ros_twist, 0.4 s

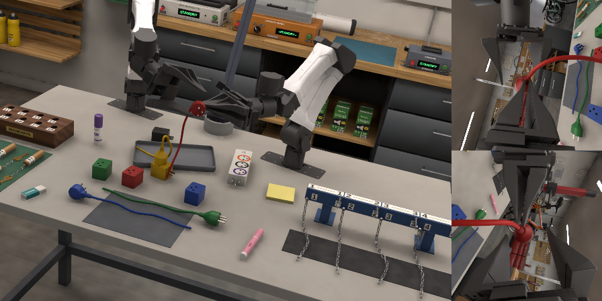R 396 118 256, 26 94 -22, -25 29 93, 70. L 370 129 243, 90 -43 7, 5 -6 -100, 7. Camera 1614 781 819, -81 -37 -45, -47 87 13

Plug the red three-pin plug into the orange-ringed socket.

right_twist: {linear: {x: 0.016, y: 0.032, z: -0.027}, angular: {x: -0.05, y: 0.00, z: -0.03}}
right_gripper: {position: 0.044}
left_twist: {linear: {x: 0.000, y: 0.000, z: 0.000}, angular: {x: 0.00, y: 0.00, z: 0.00}}
left_gripper: {position: 0.000}
